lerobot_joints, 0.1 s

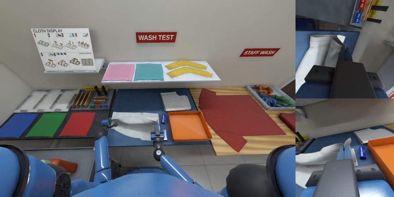R joints -42 -20 98 -93 -40 100, 460 -68 947, 99 2 -13, 2 -100 0, 4. L joints 22 -10 97 23 -34 62, 533 342 890, 83 9 -55, 55 6 83, 3. Torso joints 766. Base. Head 0 50. Camera 107 0 1688, 64 0 -77, 0 -100 0
{"right_j1.pos": -41.9, "right_j2.pos": -20.1, "right_j3.pos": 98.2, "right_j4.pos": -92.9, "right_j5.pos": -40.1, "right_j6.pos": 99.9, "right_grip.pos": 4, "left_j1.pos": 21.6, "left_j2.pos": -10.1, "left_j3.pos": 97.1, "left_j4.pos": 23.5, "left_j5.pos": -33.5, "left_j6.pos": 61.8, "left_grip.pos": 3, "t1.pos": 766.2, "forward.pos": 0.0, "left.pos": 0.0, "turn_left.pos": 0.0, "pan.pos": 0.0, "tilt.pos": 49.9}

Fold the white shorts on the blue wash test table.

{"right_j1.pos": -45.2, "right_j2.pos": -20.5, "right_j3.pos": 93.0, "right_j4.pos": -97.9, "right_j5.pos": -43.8, "right_j6.pos": 107.8, "right_grip.pos": 3, "left_j1.pos": 22.3, "left_j2.pos": -12.1, "left_j3.pos": 93.4, "left_j4.pos": 31.6, "left_j5.pos": -25.6, "left_j6.pos": 53.3, "left_grip.pos": 0, "t1.pos": 766.2, "forward.pos": 0.1, "left.pos": 0.0, "turn_left.pos": 0.0, "pan.pos": 0.0, "tilt.pos": 49.9}
